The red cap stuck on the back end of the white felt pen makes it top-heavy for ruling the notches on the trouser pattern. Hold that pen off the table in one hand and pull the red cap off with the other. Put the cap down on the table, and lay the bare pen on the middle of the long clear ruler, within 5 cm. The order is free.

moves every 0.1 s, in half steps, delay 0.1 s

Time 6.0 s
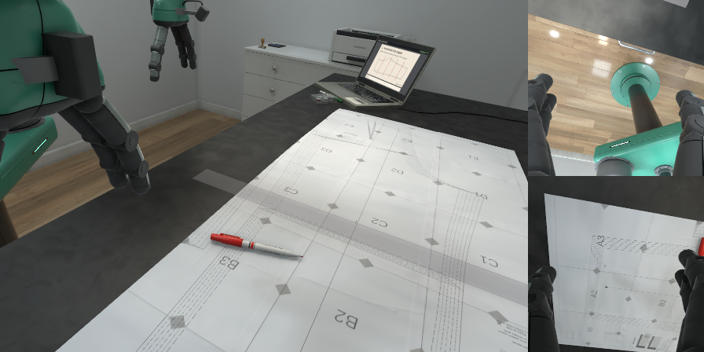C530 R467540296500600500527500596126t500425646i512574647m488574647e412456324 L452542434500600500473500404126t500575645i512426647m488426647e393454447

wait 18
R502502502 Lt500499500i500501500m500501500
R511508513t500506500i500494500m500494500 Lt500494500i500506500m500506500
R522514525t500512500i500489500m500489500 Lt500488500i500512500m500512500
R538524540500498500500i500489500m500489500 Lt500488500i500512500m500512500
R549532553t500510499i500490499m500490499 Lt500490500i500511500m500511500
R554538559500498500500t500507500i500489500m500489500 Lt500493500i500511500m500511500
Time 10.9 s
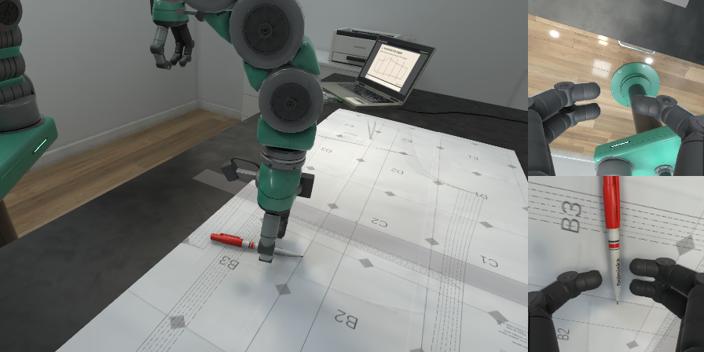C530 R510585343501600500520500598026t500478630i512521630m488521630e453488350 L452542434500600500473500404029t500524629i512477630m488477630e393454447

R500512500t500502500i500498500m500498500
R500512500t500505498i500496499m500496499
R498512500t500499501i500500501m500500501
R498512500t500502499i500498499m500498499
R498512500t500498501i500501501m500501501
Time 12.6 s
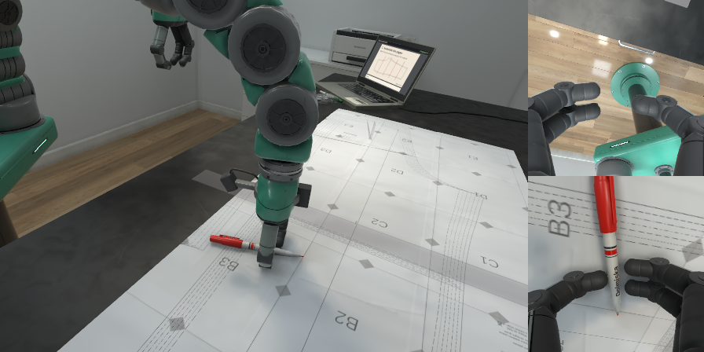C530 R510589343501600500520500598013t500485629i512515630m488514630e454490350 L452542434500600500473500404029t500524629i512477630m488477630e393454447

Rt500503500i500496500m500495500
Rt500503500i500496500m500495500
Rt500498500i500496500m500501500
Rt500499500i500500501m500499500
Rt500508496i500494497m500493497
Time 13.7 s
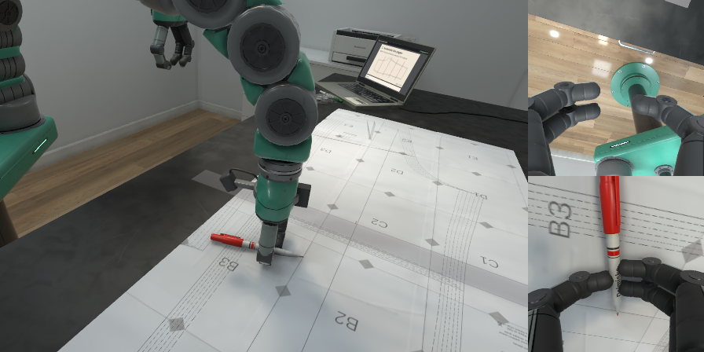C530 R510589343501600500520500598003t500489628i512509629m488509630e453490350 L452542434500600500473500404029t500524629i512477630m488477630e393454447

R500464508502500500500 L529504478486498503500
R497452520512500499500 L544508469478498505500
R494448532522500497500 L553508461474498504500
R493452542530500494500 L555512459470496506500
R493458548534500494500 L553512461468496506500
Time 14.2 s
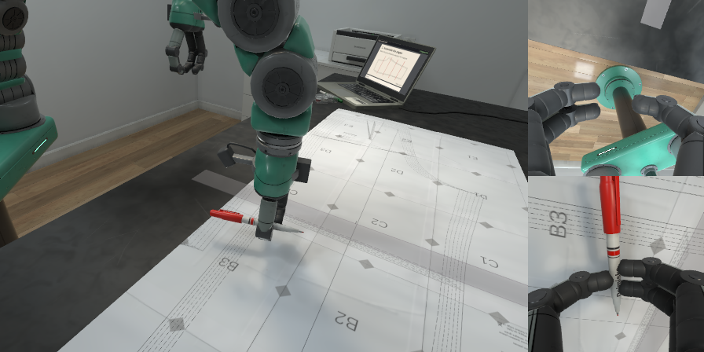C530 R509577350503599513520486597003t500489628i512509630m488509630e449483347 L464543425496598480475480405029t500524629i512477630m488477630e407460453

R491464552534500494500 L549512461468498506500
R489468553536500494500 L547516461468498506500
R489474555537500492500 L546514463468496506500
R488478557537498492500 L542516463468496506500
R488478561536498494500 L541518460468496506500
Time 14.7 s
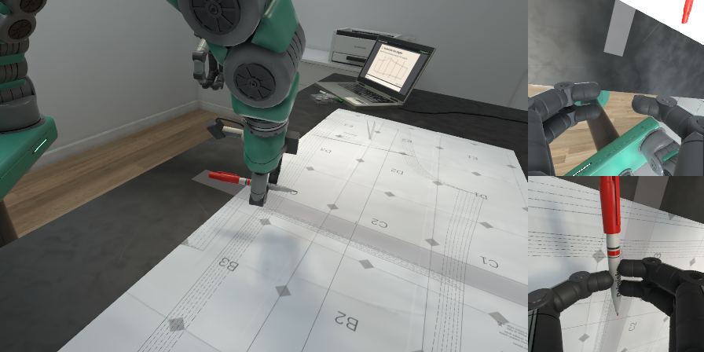C530 R506569365510589544517455588003t500489628i512509630m488509630e442480338 L476547414490588453480452415029t500524629i512477630m488477630e423473460

R486480563536500494500 L539518460468496506500
R486482569534500494500 L535524460469498508500
R486482571532500494500 L529524460472498506500
R488484563526500496500 L522522463478498505500
R488488557518500497500 L514522467484498503500
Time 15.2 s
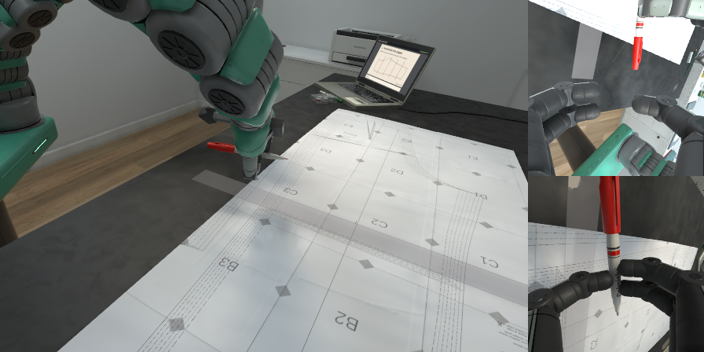C530 R503564383514572568514431571003t500489628i512509630m488509630e438483332 L484552403486572432485431429029t500524629i512477630m488477630e434488463

R491492548510498499500 L508520474
R494492532 L501516480
R497496516 L501508490500500500500
L500502496
hold
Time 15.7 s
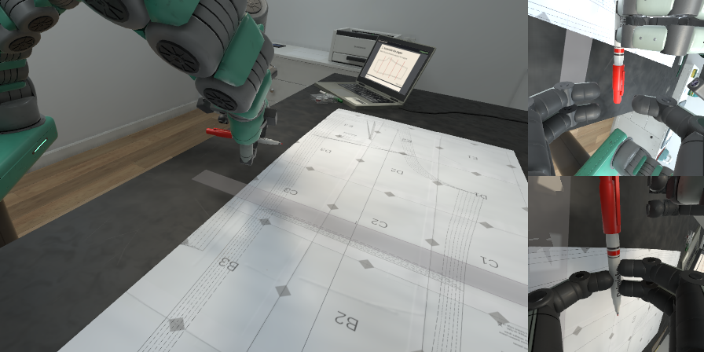C530 R501562391514569571513428568003t500489628i512509630m488509630e437483335 L485556399486570430486428432029t500524629i512477630m488477630e435491461

hold
L499510490t500499500i500503500m500503500
L495522478500498500500t500497500i500504500m500504500
L494526472t500499500i500501500m500501500
L494524476500498500500t500495498i500504499m500504499
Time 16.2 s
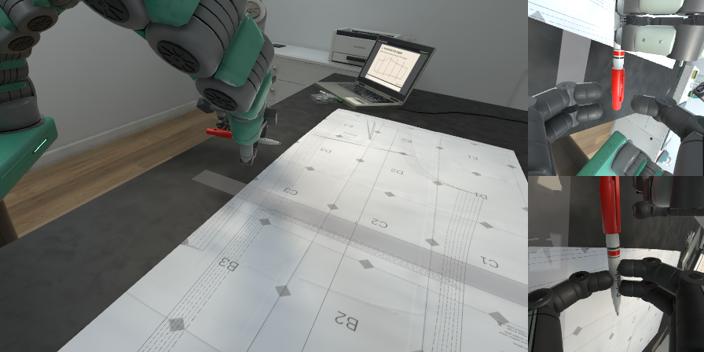C530 R501562391514569571513428568003t500489628i512509630m488509630e437483335 L485559395486570429487428432025t500522629i512480630m488480630e435492459

L495520480t500499500i500501500m500501500
L497514486500498500500t500497499i500504499m500504499
L498508492t500492496i500508497m500508497
Lt500500501i500499501m500499501
Li500497501m500497501
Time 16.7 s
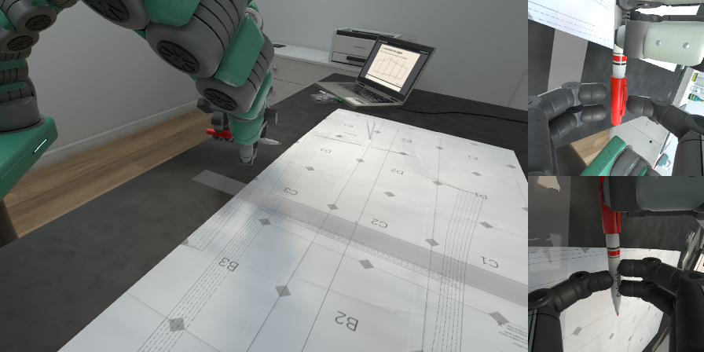C530 R501562391514569571513428568003t500489628i512509630m488509630e437483335 L484562392487570429488428432013t500516627i512486629m488486629e435493457

Li500502502m500502502
hold
hold
Li500505500m500505500
Li500505500m500505500
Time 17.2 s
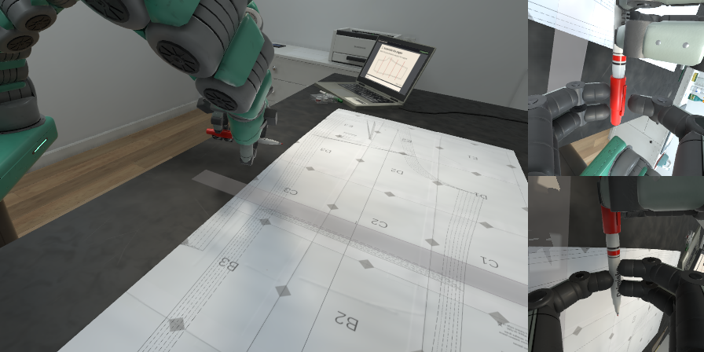C530 R501562391514569571513428568003t500489628i512509630m488509630e437483334 L484562392487570429488428432015t500520630i512487631m488488631e435493457

Li500505500m500505500
Li500500499m500505500
Lm500505500
Lt500489495i500507496m500506496
Lt500481489i500514492m500512491
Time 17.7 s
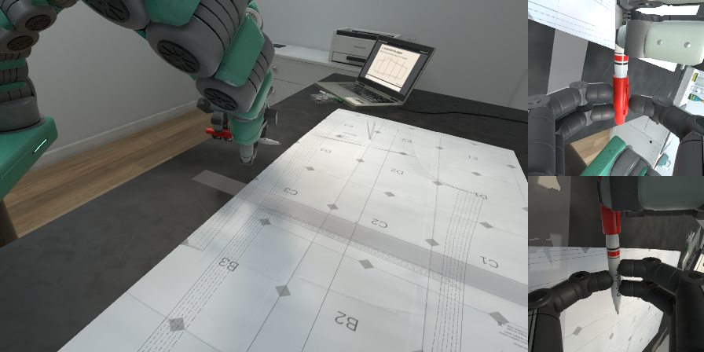C530 R501562391514569571513428568003t500489628i512509629m488509630e437483334 L484562392487570429488428432010t500519629i512490630m488493631e435493457

Lt500479487i500517491m500514489
Lm500514490
L498498502t500481488i500517491m500515491
L496498502t500480486i500517490m500516490
L490498501t500479485i500518489m500517490
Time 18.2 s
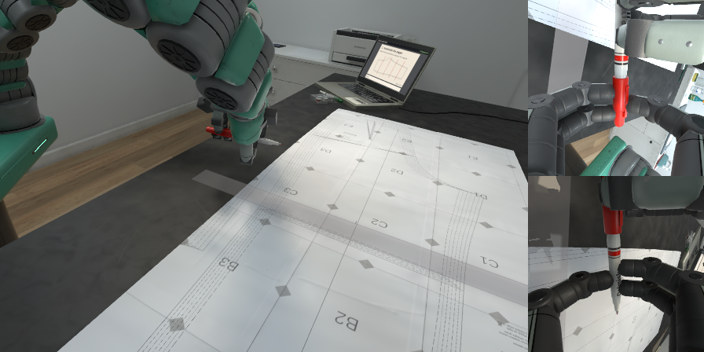C530 R501562391514569571514428568004t500489628i512510630m488509630e437483335 L484562392487570429488428431006t500516629i512492630m488494629e435493457

L484498503
L478498505i500519488m500517489
L474500504
L468502506
L461500508
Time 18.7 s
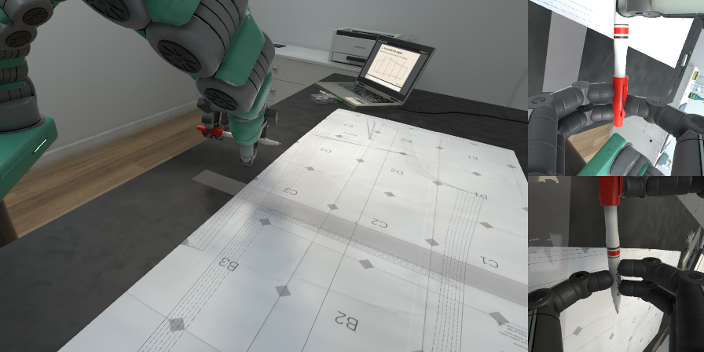C530 R501562391514569571513428568004t500489629i512509630m488509630e437483334 L477562393487569429488428432005t500514627i512491631m488493631e431489460

L459498508t500481488i500520486m500519487
L461500508
L476500506
hold
L498500500
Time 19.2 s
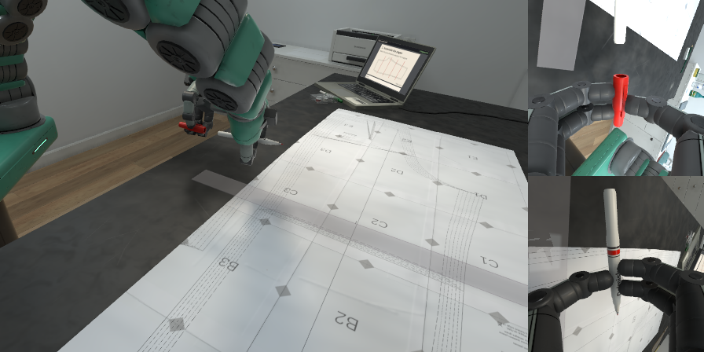C530 R501562391514569571513428568004t500489629i512509630m488509630e437483334 L470562395487569429488428432005t500515628i512492630m488493631e425485464

hold
hold
R517502483496502502500 L509502523502500500500
R536506464492504503500 L519502545506500498500
R551510451481506509500 L532504570518500497500
R555512447471508512500 L539506583530500496500t500481488i500520485m500519486
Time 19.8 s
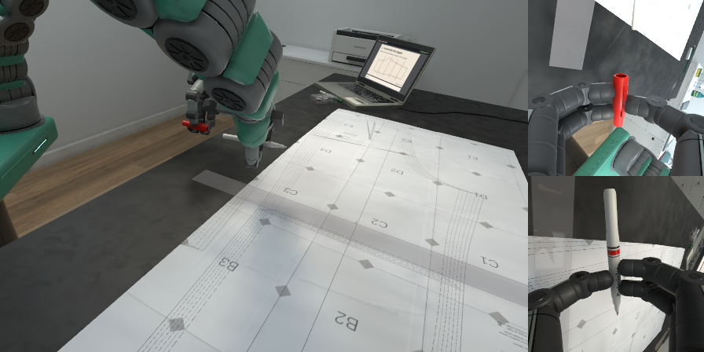C530 R506563386513573568516431571004t500489629i512509630m488509630e442484336 L472563401488572432487431429005t500515628i512492630m488493631e427485466

R559510452465510512500 L541510587536500494500
R557516455465510512500 L537514580536500494500
R554518463465512512500 L533518574536500494500
R550522465465512512500 L534518572539500492500
R552524469463512510500 L530524566539500492500
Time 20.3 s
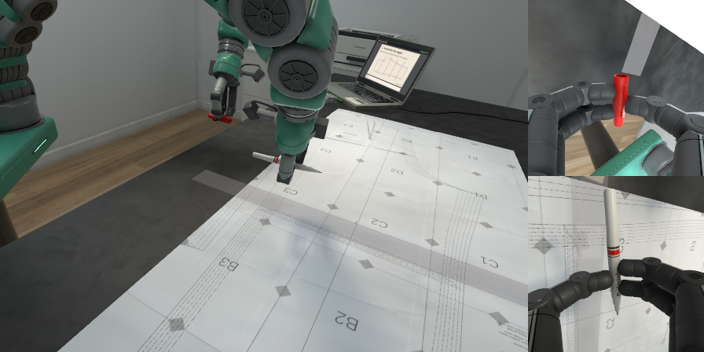C530 R521568373509591541530458586004t500489629i512509630m488509630e456488347 L482566423492590458484457411005t500515628i512492630m488493631e429482462

R550530471463512510500 L526530562539502492500
R547536479465512508500 L525538554536500494500
R543540483467512508500 L521542545536500494500
R539540486470512506500 L516548535532500494500
R533542490474510504500 L512552525526500494500
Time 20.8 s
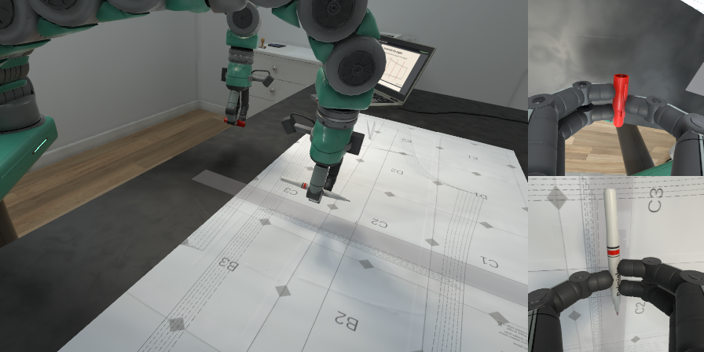C530 R533576366503599511542489590004t500489629i512509630m488509630e470505358 L489576439497599490482490402005t500515628i512492630m488493631e432485453

R524544497482506501500 L507552514516500497500
R518542497490502499500 L502548508508500498500t500481489i500520484
R510540499 L502538502
R504528500 L502526500
R502512500 L500512500
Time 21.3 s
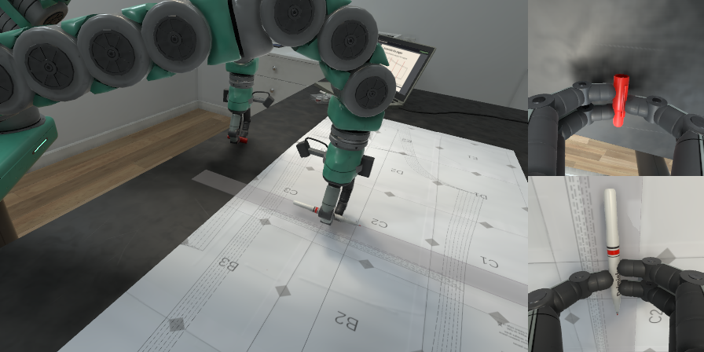C530 R538587364501600499545500589004t500489629i512509630m488509630e475516361 L491588442499600500482500402005t500515628i512492630m488493631e435491449

hold
L500502500
hold
R500502500t500516488i500487492m500486491 Lt500485493i500515490m500515490
Rt500506497i500495498m500495498 Lt500495498i500506497m500505497
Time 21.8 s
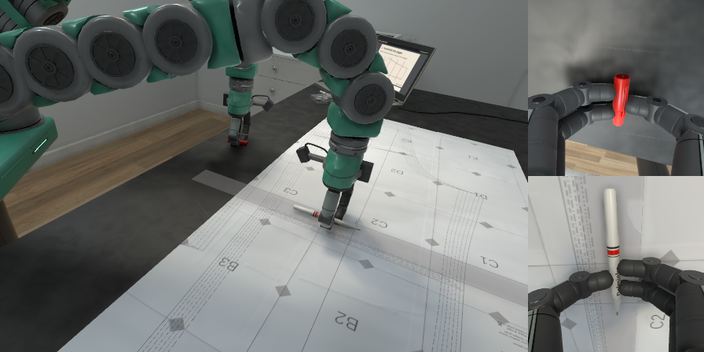C530 R539588364502600499545500589004t500489629i512509630m488509630e475515361 L491589442500600500482500402005t500515628i512493629m488493631e435491449

Rt500499500i500501500m500501500 Lt500501500i500500501m500499500
Rt500499500 Lt500501499i500499500
Rt500498500i500502500m500502500 Lt500501499i500498500m500498500
Rt500497500i500503500m500503500 Lt500501499i500498499m500497500
Rt500494500i500506500m500506500 Lt500504500i500492500m500492500
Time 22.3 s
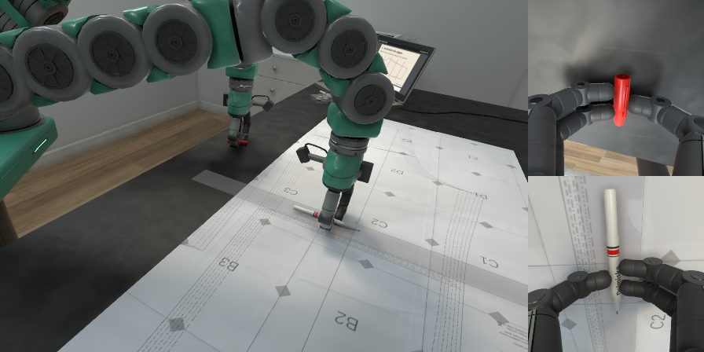C530 R539588364502600499545500589008t500486629i512511630m488511630e475515361 L491589442500600500482500402010t500519628i512490630m488492630e435491449

Rt500492500i500508500m500508500 L500500500t500508502i500488500m500484500
Rt500495500i500506500m500506500 Lt500507501i500491501m500483500
Rt500498500 Lt500503502m500486501
Lt500501501m500497500
Lm500503500
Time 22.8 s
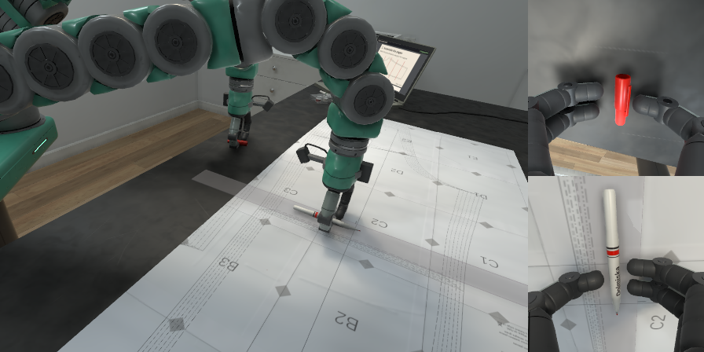C530 R539588364502600499545500589022t500480629i512518630m488518631e475515361 L491589442500600500482500402030t500524629i512480630m488475630e435491449

hold
hold
R500496500t500498500i500502500m500502500 L500498500t500503500i500496500m500499500
R498484500t500497500i500503500m500503500 L498486500
R498470500t500498500i500502500m500502500 L496470500t500504500i500496500m500497500
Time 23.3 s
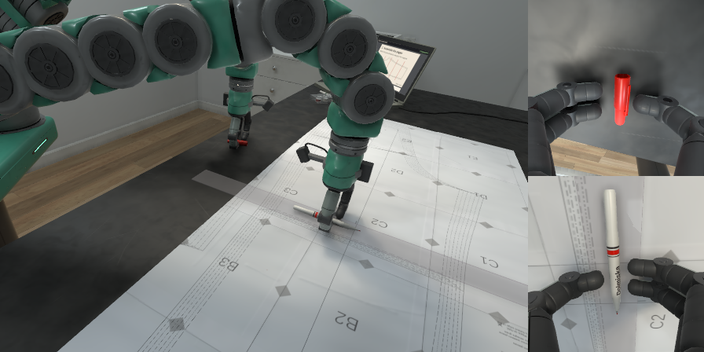C530 R538587364502600499545500589024t500479629i512520630m488520631e474515361 L490588442500600500482500402032t500527629i512478630m488478630e434490449

R492452500t500494500i500507500m500507500 L492452502t500507500i500492500m500492500
R482440501t500489501i500511500m500511500 L484440503t500510506i500487506m500487506
R468426500t500486506i500516508m500516508 L470430504t500510509i500487508m500487508
R456424499t500488507 L458424505t500506506
R450428499t500493506 L453428507
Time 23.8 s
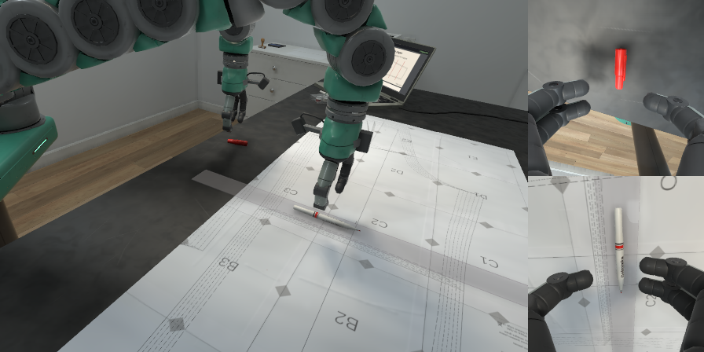C530 R532570364502600499545500589054t500465634i512535636m488535637e468501361 L484571443501600500482500402058t500538637i512463637m488463637e425478450

R454442499 L453442507
R464458498 L462460506
R476472499 L474474502
R486488499 L488490501t500501500
Rt500499500 L496496500
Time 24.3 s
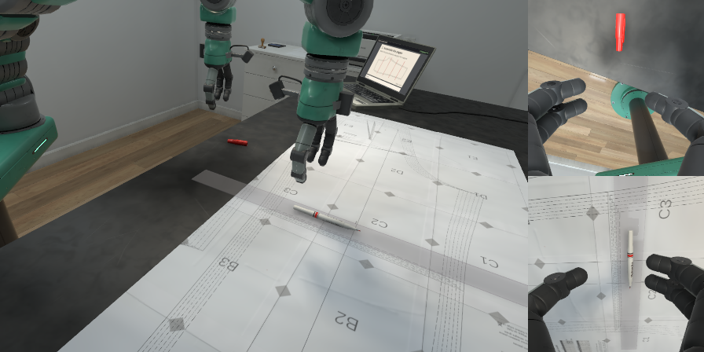C530 R523560364502600499545500589059t500462637i512538638m488538639e459488362 L476562444500600500482500402059t500538637i512462638m488462638e417470451

hold
hold
hold
hold
hold
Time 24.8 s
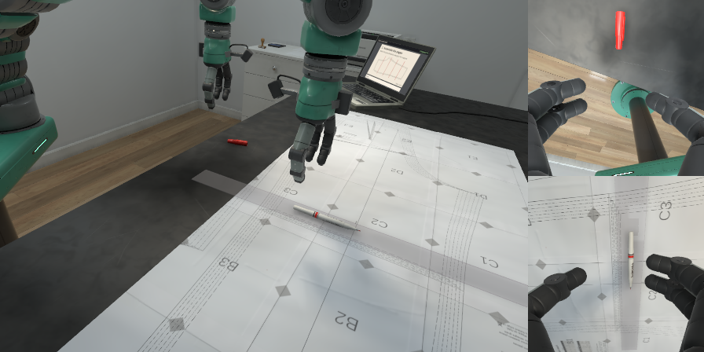C530 R523561364502600499545500589060t500461637i512538638m488538639e460488362 L476561444500600500482500402060t500539637i512462638m488462638e417470451

hold
hold
hold
hold
hold
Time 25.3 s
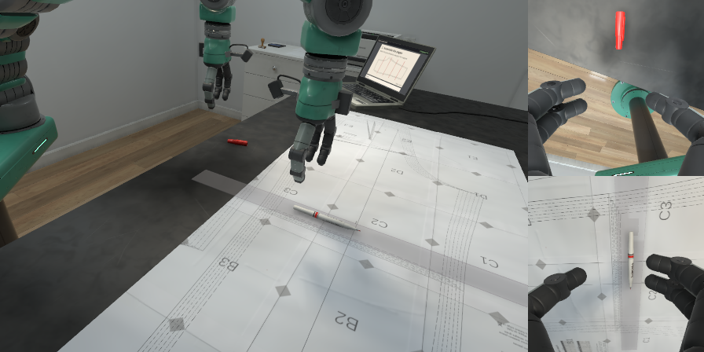C530 R523561364502600499545500589060t500461637i512538638m488538639e460488362 L476561444500600500482500402060t500539637i512462638m488462638e417470451

done
